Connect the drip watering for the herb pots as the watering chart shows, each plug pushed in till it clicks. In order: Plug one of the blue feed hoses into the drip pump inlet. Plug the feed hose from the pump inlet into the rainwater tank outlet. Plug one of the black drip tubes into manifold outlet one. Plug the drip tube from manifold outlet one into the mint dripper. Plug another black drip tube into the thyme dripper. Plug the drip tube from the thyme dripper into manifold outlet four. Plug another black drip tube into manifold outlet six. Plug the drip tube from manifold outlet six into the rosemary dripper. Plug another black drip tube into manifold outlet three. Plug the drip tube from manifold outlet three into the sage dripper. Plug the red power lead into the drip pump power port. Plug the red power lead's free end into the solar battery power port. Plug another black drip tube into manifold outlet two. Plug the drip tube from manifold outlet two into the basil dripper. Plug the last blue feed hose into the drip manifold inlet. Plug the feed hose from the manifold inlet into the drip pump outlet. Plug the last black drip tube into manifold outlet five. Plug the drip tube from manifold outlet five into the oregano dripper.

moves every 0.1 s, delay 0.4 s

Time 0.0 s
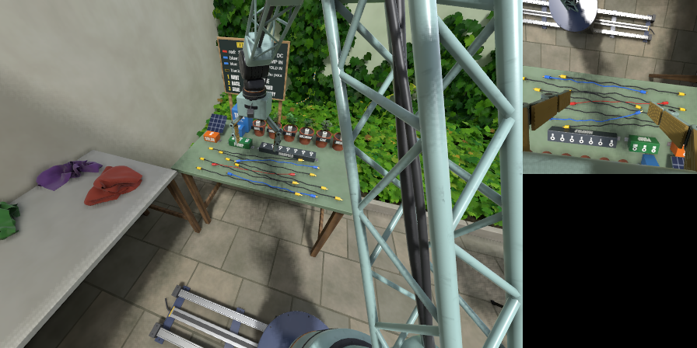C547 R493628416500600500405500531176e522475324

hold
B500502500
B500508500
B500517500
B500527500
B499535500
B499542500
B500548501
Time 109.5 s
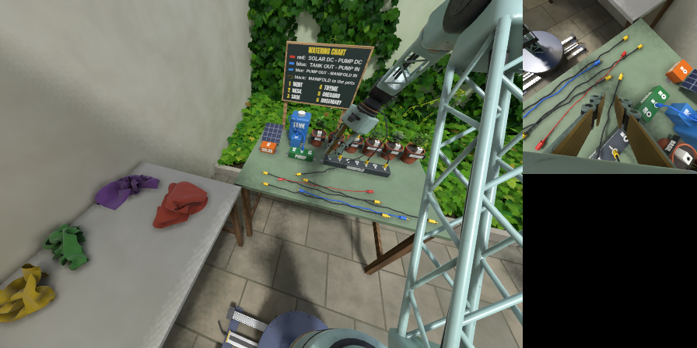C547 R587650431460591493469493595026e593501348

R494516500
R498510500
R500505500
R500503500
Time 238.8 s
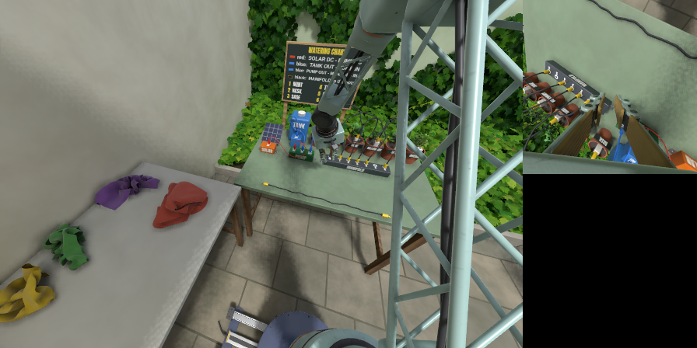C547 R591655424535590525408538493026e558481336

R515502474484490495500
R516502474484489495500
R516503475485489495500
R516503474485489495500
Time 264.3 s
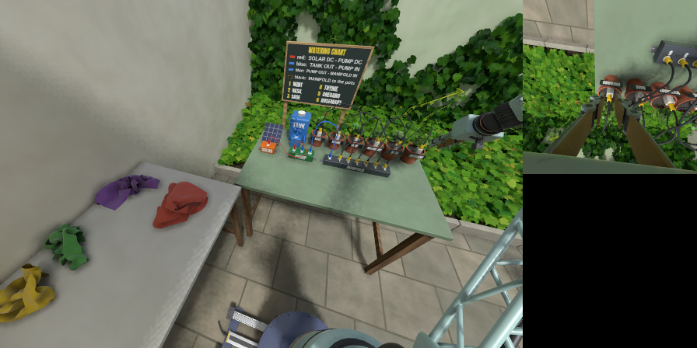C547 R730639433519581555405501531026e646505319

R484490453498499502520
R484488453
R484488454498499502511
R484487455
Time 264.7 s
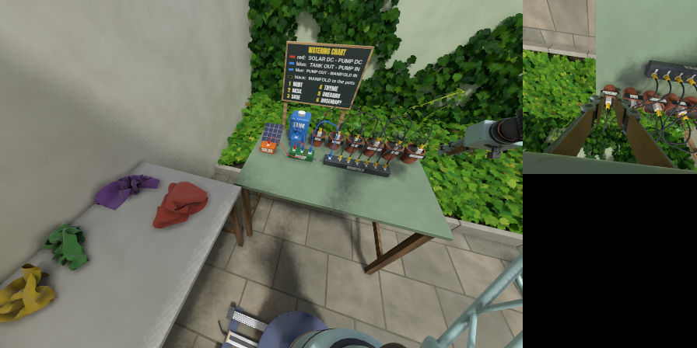C547 R723634411519581556405501531035e641488304

R484487454498499502512
R484485455
R486486458498500502508
R489489468
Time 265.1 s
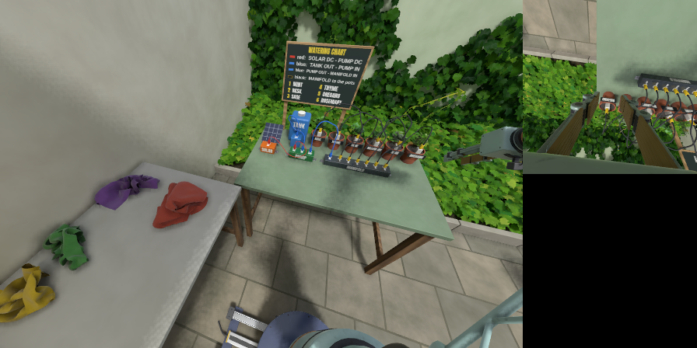C547 R718629393519581555405501531056e637479294

R492493479499499501503
R495498488
R497499493
R499500497
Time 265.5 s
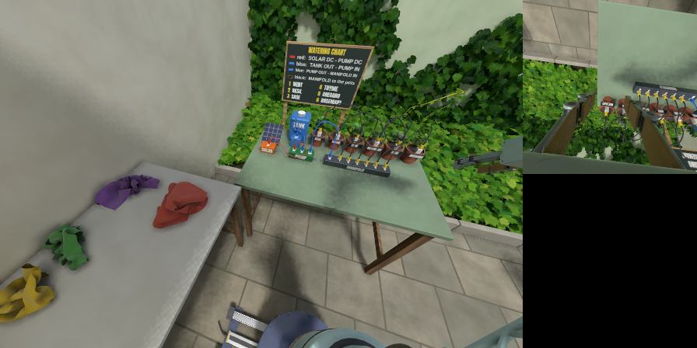C547 R711621373519581555405501531073e629467280

hold
R500500500499500501500
hold
hold
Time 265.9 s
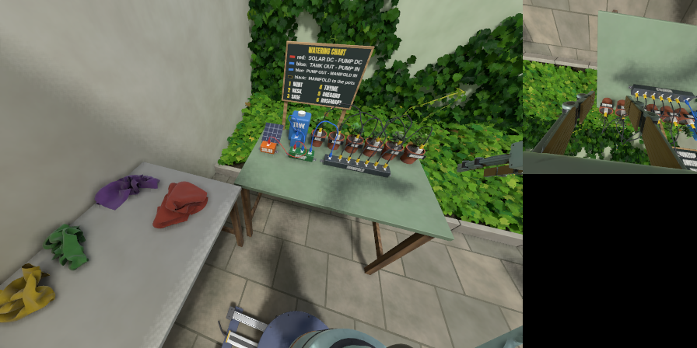C547 R710620369518582555405500530076e628466277

hold
hold
hold
hold
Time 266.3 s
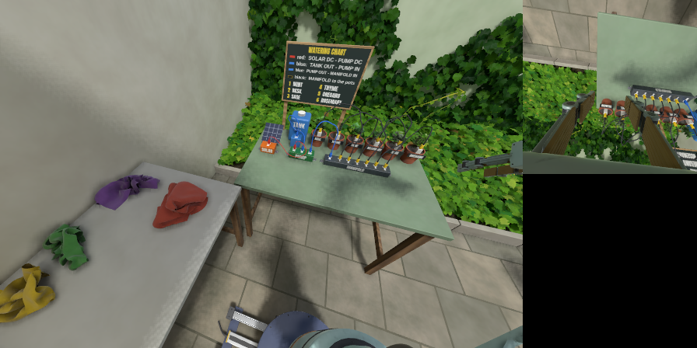C547 R710620369517582554405500530076e628466277

hold
hold
hold
hold
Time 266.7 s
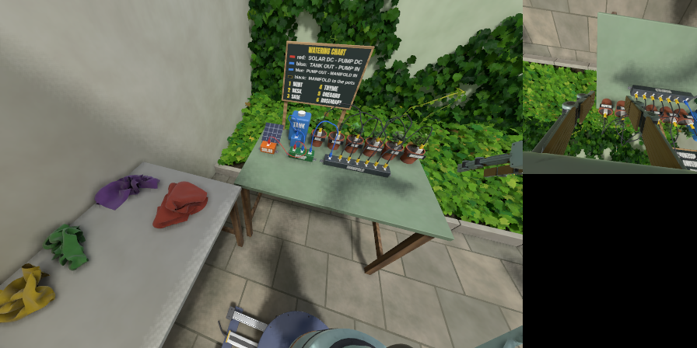C547 R710620369517582554405500530076e628466277

hold
hold
hold
hold
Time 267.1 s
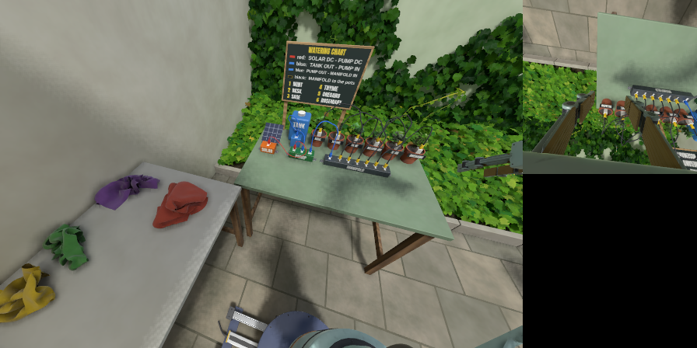C547 R710620369517582554405500530076e628466277

done
